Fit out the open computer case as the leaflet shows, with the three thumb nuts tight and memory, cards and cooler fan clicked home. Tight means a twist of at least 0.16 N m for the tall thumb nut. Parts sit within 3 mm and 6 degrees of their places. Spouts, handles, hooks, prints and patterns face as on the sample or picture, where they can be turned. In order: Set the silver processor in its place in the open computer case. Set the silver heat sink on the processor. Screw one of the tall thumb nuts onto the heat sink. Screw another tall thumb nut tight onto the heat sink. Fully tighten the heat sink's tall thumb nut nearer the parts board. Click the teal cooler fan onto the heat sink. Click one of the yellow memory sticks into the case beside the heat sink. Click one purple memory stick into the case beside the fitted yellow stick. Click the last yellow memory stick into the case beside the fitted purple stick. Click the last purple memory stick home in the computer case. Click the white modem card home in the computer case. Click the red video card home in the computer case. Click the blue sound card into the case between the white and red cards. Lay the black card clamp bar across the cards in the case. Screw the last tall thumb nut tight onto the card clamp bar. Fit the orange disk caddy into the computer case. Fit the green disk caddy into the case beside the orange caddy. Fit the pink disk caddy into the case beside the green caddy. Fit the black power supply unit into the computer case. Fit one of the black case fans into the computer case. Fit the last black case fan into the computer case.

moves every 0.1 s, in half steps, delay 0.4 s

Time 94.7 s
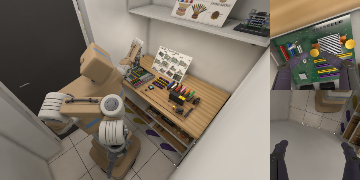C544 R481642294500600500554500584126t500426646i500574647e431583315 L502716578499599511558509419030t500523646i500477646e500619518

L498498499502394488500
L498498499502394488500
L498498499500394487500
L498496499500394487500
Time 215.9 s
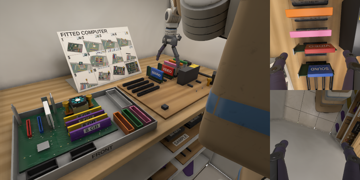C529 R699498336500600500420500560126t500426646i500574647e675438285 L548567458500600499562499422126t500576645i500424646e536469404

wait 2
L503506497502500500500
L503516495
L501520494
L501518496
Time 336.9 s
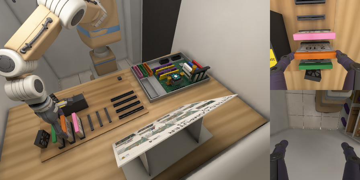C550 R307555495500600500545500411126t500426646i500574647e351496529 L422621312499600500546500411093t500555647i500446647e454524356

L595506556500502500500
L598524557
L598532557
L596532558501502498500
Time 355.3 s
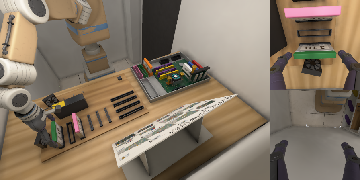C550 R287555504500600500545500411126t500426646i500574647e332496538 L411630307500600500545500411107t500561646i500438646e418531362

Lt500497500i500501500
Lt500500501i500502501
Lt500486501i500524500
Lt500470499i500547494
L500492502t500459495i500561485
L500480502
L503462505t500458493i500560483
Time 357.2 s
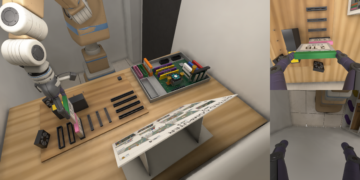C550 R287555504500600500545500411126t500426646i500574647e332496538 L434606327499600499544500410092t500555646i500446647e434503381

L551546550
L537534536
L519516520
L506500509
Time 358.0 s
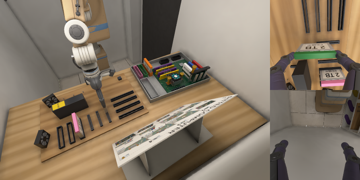C550 R287556504500600500545500411126t500426646i500574647e331496538 L456623347499600500542500409092t500555646i500446647e453506382

hold
L502496501
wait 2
L500494502
hold
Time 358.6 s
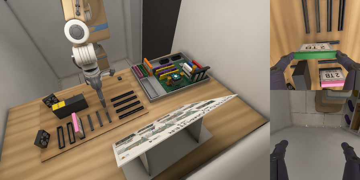C550 R287556504500600500545500411126t500426646i500574647e331496538 L456623347500600500542500409092t500555646i500446647e453506382

B498497500
B491489501
B481478502
L502492510 B473468503
B470463503
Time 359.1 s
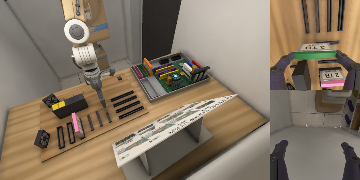C550 R287556504500600500545500411126t500426646i500574647e332496538 L456623347500600500542500409092t500555646i500446647e453506383

B470464503
B475470502
B483479502
B492490501
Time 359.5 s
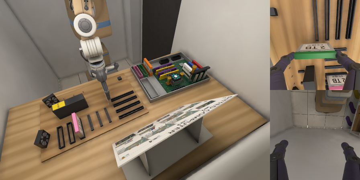C550 R291555521500600500545500411126t500426646i500574647e335496555 L461622364500600499543500410092t500555646i500446647e457505400

hold
hold
hold
hold
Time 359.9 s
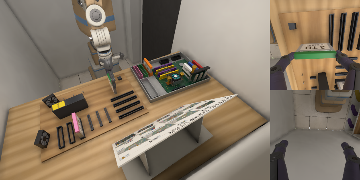C550 R294556532500600500546500411126t500426646i500574647e337496564 L464622377500600500543500410092t500555646i500446647e460506411

hold
hold
hold
L521486522
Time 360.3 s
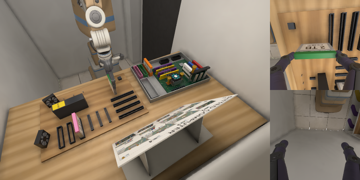C550 R294556531500600500546500411126t500426646i500574647e337496565 L464623376500600500543500410092t500555646i500446647e460506411

L545474543
L563470560500502500500
L571476568e491478523
L578484573500502500500e455488492
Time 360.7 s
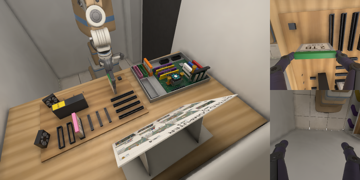C550 R294556531500600500546500411126t500426646i500574647e337496565 L466622377500600500543500410092t500555646i500446647e461505413

L580486574502502500500e471498488
L583490576502504500500e503506493
L583492578e513516487
L586498581e519528475
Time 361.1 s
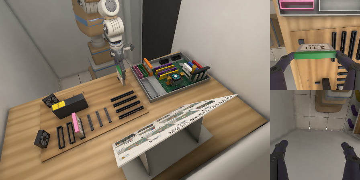C550 R294555531500600500546500411126t500426646i500574647e337496565 L481618391500600500542500409092t500555646i500446647e459500417

L580502574500502498500e537530483
L563512560
L540518540
L521514522
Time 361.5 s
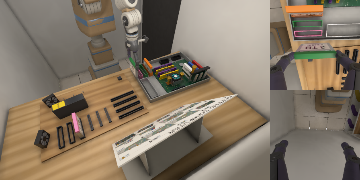C550 R294555531500600500546500411126t500426646i500574647e337496565 L498617407499600500540500408092t500555646i500446647e462503415

L508504508502500498500
hold
hold
L503500503500500502500
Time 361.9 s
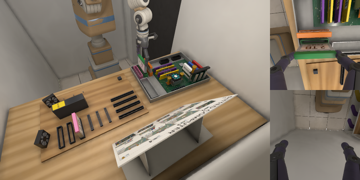C550 R294556531500600500546500411126t500426646i500574647e337496565 L508620416500600500539500408092t500555646i500446647e470508415

L505506503501500504500
L505512503
L501514504
L500518502
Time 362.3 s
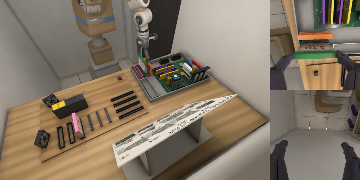C550 R294556531500600500546500411126t500426646i500574647e337496565 L508621416500600501539501408092t500555646i500446647e470508414

L500520502
L500526502
L498528502
L500526502
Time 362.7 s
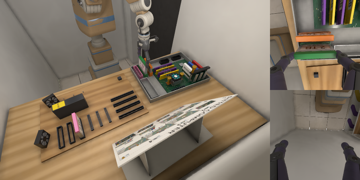C550 R294556531500600500546500411126t500426646i500574647e337496565 L509625416499600501539501408093t500555646i500446647e473511414

L501520504
L498518502
L498518502
L498520502
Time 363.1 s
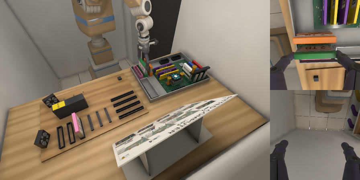C550 R294556531500600500546500411126t500426646i500574647e337496565 L509629416499600501539501408092t500555646i500446647e475514412

L498524502
hold
L500522500
hold
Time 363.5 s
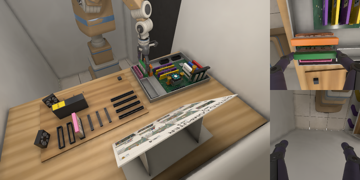C550 R293556531500600500546500411126t500426646i500574647e337496565 L509631416500600500539500408092t500556645i500446646e476516412

hold
L500514500
L500506500
L500500500
L500494500
hold
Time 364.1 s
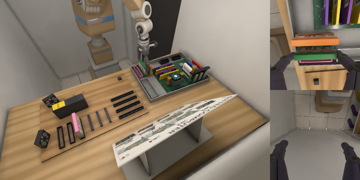C550 R293556532500600500546500411126t500426646i500574647e337496565 L509632417500600501539501408093t500556645i500447646e477516412

hold
L500494502
hold
L500496502t500468498i500547492
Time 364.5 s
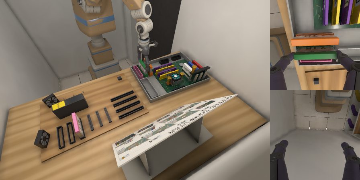C550 R294555531500600500546500411126t500426646i500574647e337496565 L509631416499600501539501408093t500556645i500447646e476515412

Lt500489501i500517501
Lt500501500i500499500
Lt500503500i500497500
Lt500505500i500496500
Lt500508500i500492500
Lt500504500
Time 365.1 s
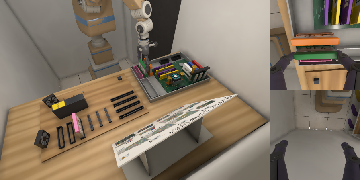C550 R294556531500600500546500411126t500426646i500574647e337496565 L509631416499600501539501408095t500557645i500445646e476515412

Lt500500501i500498500
L500496502
L500484502
L500470502498500500500t500499500
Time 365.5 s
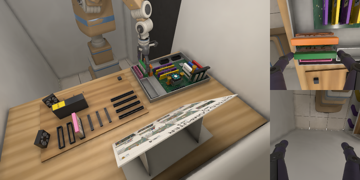C550 R294556531500600500546500411126t500426646i500574647e337496565 L508631416499600501539501408110t500564645i500438646e476515412

L500464502
L501466504500500498500
L501478504
hold
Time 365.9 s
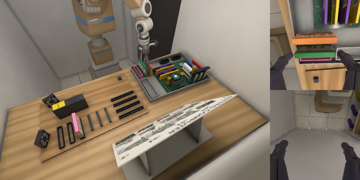C550 R294556531500600500546500411126t500426646i500574647e337496565 L508628416499600500539501408107t500562646i500438646e475513413

hold
hold
hold
hold
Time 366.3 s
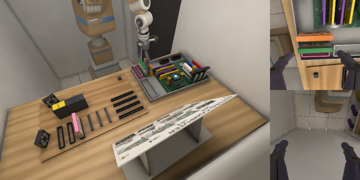C550 R294556531500600500546500411126t500426646i500574647e337496565 L508624416500600500539500408107t500562646i500438646e472510414

R501498504
L501498504
hold
hold
Lt500503500i500497500
hold
Lt500503500
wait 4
B502503499
